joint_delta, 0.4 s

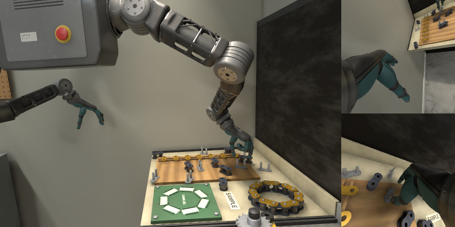R joints -13 62 -22 90 26 -81 133, 299 -597 73, 0 0 -100, -33 -94 0, 31, tips 15 15 124, 15 79 125, 6 44 74, -10 40 66. L joints -17 21 -17 130 27 -71 -17, 352 121 209, -1 -1 -100, -71 71 0, 96, tips 15 12 123, 21 -106 124, 4 -106 125, -13 -107 122. Torso joints 607. Base. Camera -713 -439 456, 97 14 -18, 14 -99 -5

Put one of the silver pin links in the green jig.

R503495495494493507498499t500500500i500500500m500500499r500500500 L500500500500501500500500t500500500i500500500m500500500r500500500 B500500500
